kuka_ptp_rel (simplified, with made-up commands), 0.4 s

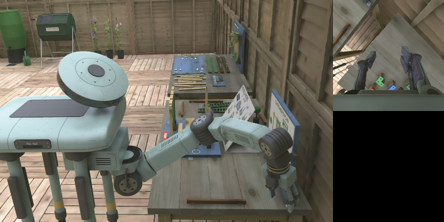R joints -14 121 84 73 80 110 -101, 765 -201 271, 22 23 -95, 68 -73 -2, 64. Torso joints 615. Base. Camera 480 -1097 962, -7 92 -39, 100 6 -4

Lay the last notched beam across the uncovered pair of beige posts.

PTP_REL {A1 -0.16, A2 0.55, A3 -0.11, A4 -0.85, A5 0.04, A6 0.43, A7 0.76}
SET_base({forward -0.2, left 0.4, turn_left 0.02})
